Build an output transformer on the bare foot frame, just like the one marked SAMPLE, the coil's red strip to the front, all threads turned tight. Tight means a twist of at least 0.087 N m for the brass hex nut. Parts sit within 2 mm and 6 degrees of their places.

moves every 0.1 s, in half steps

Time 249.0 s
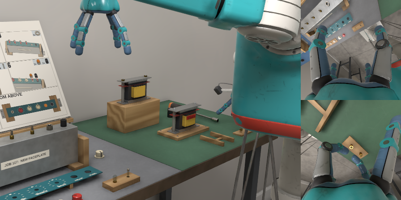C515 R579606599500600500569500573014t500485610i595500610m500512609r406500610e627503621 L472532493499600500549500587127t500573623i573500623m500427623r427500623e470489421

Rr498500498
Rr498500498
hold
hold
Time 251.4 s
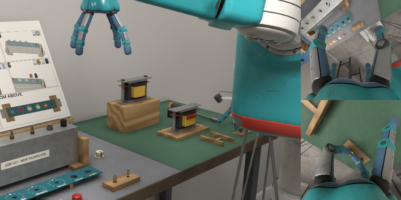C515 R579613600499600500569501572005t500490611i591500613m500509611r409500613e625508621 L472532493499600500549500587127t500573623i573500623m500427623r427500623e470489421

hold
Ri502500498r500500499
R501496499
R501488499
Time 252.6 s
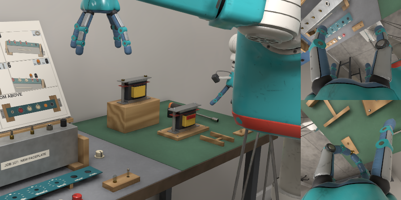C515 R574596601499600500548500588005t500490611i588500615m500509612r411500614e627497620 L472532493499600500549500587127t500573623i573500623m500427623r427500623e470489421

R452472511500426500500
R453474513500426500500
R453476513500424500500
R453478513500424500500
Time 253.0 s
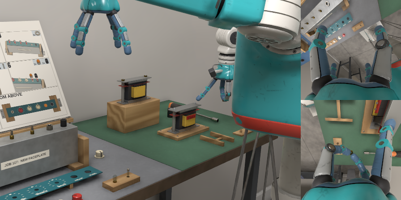C515 R562589604500600500486500599005t500490611i588500615m500509612r411500614e621496621 L472532493499600500549500587127t500573623i573500623m500427623r427500623e470489421

R452480511500424500500
R452482511503424500500e462496501
R455484511501424501500e463496500
R455486511500426500500e459500498
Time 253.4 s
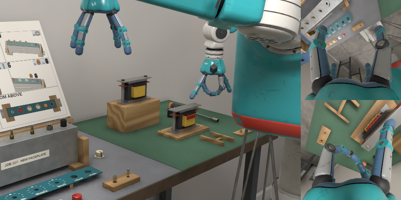C515 R552585606499600500434500575005t500490611i588500615m500509612r411500614e613495621 L472532493499600500549500587127t500573623i573500623m500427623r427500623e470489421

R455490511500426500500 L503498500
R458498508501430499500
R463506508500438500500
R475514506500458500500
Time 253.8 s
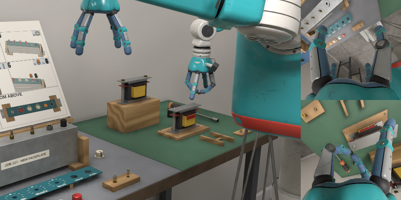C515 R543585608500600500407500537005t500490611i588500615m500509612r411500614e605497621 L472532493499600500549500587127t500573623i573500623m500427623r427500623e470489421

R487518504501476501500
R496512501501488501500
hold
hold
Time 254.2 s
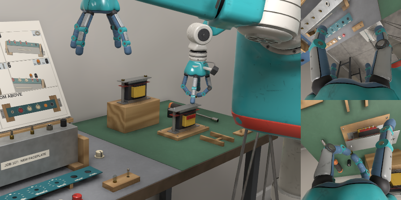C515 R540588609500600500402500521005t500490611i588500615m500509612r411500614e602499621 L472532493499600500549500587127t500573623i573500623m500427623r427500623e470489421

hold
hold
R500506497
R500516497
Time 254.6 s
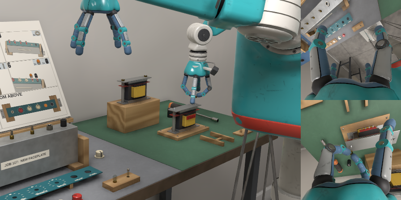C515 R540589609499600500402499521005t500490611i588500615m500509612r411500614e602499621 L472532493499600500549500587127t500573623i573500623m500427623r427500623e470489421

R501518499
R501514499
R501508499
R501504499
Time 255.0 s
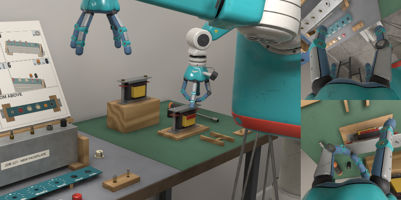C515 R540593609500600500402500521005t500490611i588500615m500509612r411500614e601502621 L472532493499600500549500587127t500573623i573500623m500427623r427500623e470489421

R501500499499500499500
hold
R501500499500500500500
hold
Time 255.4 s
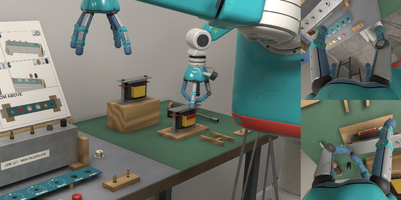C515 R540593609500600500402500521005t500490611i588500615m500508612r411500614e601502621 L472532493499600500549500587127t500573623i573500623m500427623r427500623e470489421

hold
R501500499499548501500t500505497m500494496r501500501
R501502499499598501500t500508495i502500499m500490493r504500503e500500500
R501502499496616501500t500509494i499500500m500489492r506500504
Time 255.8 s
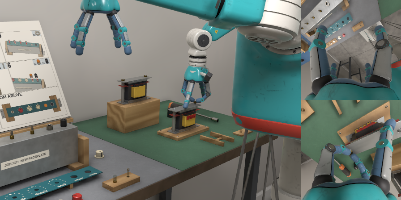C515 R540593609499600499416500554005t500490611i588500615m500508612r412500615e601502621 L472532493499600500549500587127t500573623i573500623m500427623r427500623e470489421

R501502499496618501500i499500501
R501502499496618501500i497500502r505500503
R501502499494618500500i495500503r504500503e500502500
R501502499493618499500i497500502r504500502
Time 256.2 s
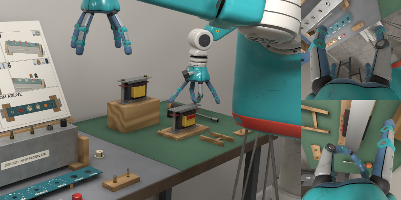C515 R540593609497600498478502597005t500491611i586500617m500509612r417500619e602502621 L472532493499600500549500587127t500573623i573500623m500427623r427500623e470489421

R501502499493618499500i497500502r502500501
R501502499493618499500i497500502r499500499e503498500
R500502497493618499500i498500501r501500500
R499502499492618497500
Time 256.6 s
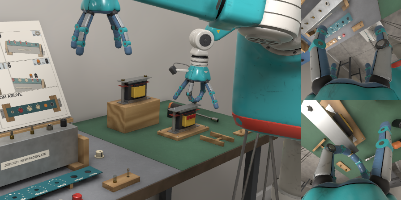C515 R540593609495600495570507571005t500491611i582500619m500509611r419500620e603501621 L472533493499600500549500587127t500573623i573500623m500427623r427500623e470489421

R499502499490618496500r503500501
R500502500490616496500i498500501r504500502
R500502500490616496500e500498500
R500502500490618493500
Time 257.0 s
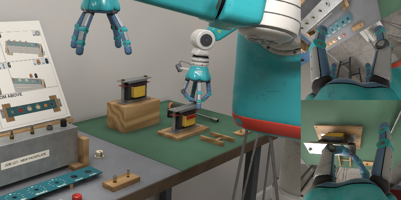C515 R540593609493599493599506492005t500491611i580500620m500509611r424500622e604501621 L472532493499600500549500587127t500573623i573500623m500427623r427500623e470489421

R500502500490618493500
R500502500489618494500
R500502500487616493500e500500500
R500502500486616491500
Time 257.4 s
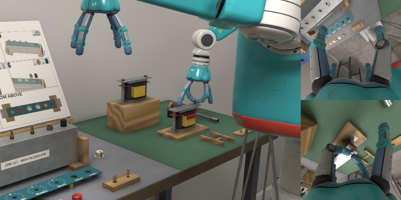C515 R540593609491599491557497418005t500491611i580500620m500509612r425500622e605501621 L472532493499600500548500587127t500573623i573500623m500427623r427500623e470489421

R501502499486618491500
R501502499487618490500
R501502499486616489500t500506496i499500500m500490494e493496499
R500502497484616490500t500502499m500496498
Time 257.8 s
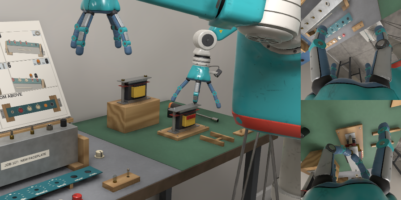C515 R540593609490599489483488402005t500491611i580500620m500510612r425500622e606500621 L472532493499600500549500587127t500573623i573500623m500427623r427500623e470489421

R500502497484608490500t500499500i501500500m500501500
R499502499490568493500t500498500i501500500m500502500
Rt500496500m500504500
R501500499t500495500m500505500
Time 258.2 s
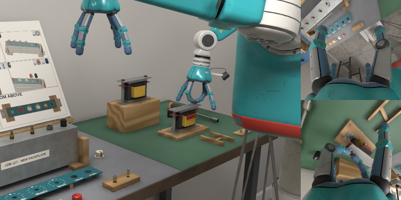C515 R540594609488599487429483432009t500489611i580500620m500511612r425500622e606500621 L472532493499600500549500587127t500573623i573500623m500427623r427500623e470489421

R501498499500502500500t500495501i507500495r490500495
Rt500498501i509500494r486500492
Ri510500494r486500491
Ri510500492r488500491
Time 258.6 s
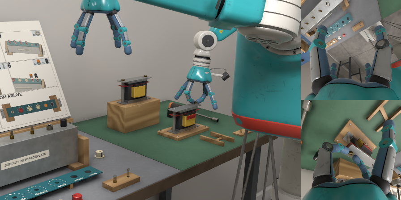C515 R540594609488599488428483433016t500485612i587500615m500515612r413500616e606500621 L472532493499600500549500587127t500573623i573500623m500427623r427500623e470489421

Ri508500494
R503498500501492501500i506500495r494500495
R503498500504450507500
R501498499510408513500
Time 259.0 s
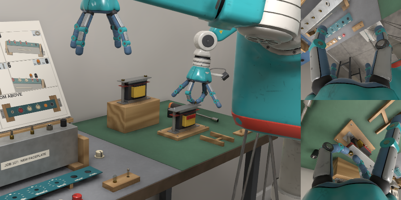C515 R540594609488599487434483427016t500485612i596500609m500515612r405500610e606501621 L472532493499600500548500587127t500573623i573500623m500427623r427500623e470489421

R501498499514390514500i502500498
R501498499514386514500e500500500
R503498500514384514500
R500496500514384514500
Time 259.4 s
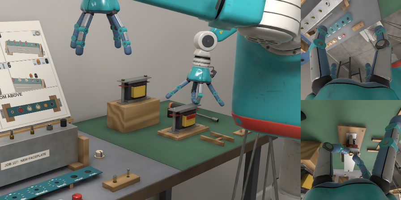C515 R540594609488598487522490403016t500485612i595500610m500515612r404500609e606502621 L472533493499600500548500587127t500573623i573500623m500427623r427500623e470489421

R500496500513384516500
R503498500513384516500
R503498500516386516500
R501498499516386516500e500498500
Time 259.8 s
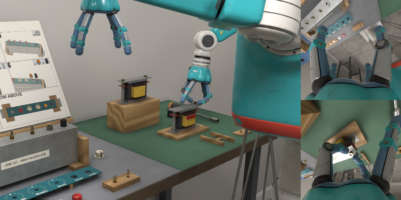C515 R540594609488598487589505455016t500485612i595500610m500515612r404500609e608503621 L472532493499600500548500587127t500573623i573500623m500427623r427500623e470489421

R501498499514386514500
R500496500513386516500
R501498499513384516500
R503498500514384514500
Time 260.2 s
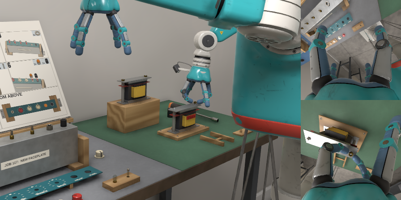C515 R540594609488598487590517540016t500485612i595500610m500515612r404500609e608504622 L472533493499600500548500587127t500573623i573500623m500427623r427500623e470489421

R501496499514386514500
R501498499514386514500e503498500
R501498499514384514500
R500496500514384514500
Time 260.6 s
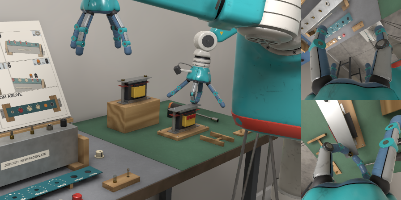C515 R540594609488598487525515596016t500485612i595500610m500515612r404500609e608504622 L472533493499600500549500587127t500573623i573500623m500427623r427500623e470489421

R501496499513386516500
R501498499513386516500e500502500
R503498500514384514500
R500498500514384514500t500505499i502500498m500495499
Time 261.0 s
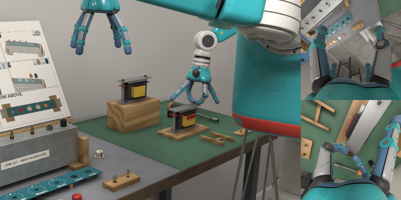C515 R540594609488598487442504581016t500485612i595500610m500515612r404500609e609505622 L472532493499600500548500587127t500573623i573500623m500427623r427500623e470489421

R501498499514386514500m500494499
R501496499513394516500t500505500
R503496500507434510500t500499500m500495500
R500498500501484501500m500495500e496494499 Le500500500
